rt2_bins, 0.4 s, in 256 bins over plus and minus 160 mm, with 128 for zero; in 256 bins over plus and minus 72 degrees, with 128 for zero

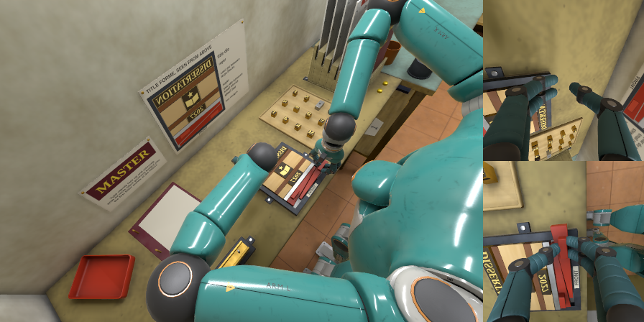R 295 -91 53, 2 -11 -99, -100 5 -3, 6, tips 0 -12 145, 12 10 146, -12 12 147. L 475 110 94, 40 -11 -91, 92 1 40, 17, tips 0 18 145, 12 -16 147, -12 -17 147. Base. Camera 214 351 740, 39 -35 -85, -76 -64 -8

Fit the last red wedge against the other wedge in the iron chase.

0 127 148 127 129 128 128 255 128 128 128 128 128 128 128 128 128 128 128 128 128 128 128 220 128 128 128 128 128 128 128 128 128 128 128 128
